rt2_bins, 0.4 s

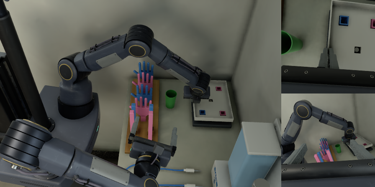R 448 -98 367, -2 100 -7, 98 0 -21, 110. L 570 315 73, -4 42 -91, 99 14 2, 2. Base. Camera 518 -654 1112, -14 67 -73, 98 20 -1

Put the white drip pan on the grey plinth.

0 128 128 128 128 128 128 0 128 129 122 128 127 126 255 128 128 128
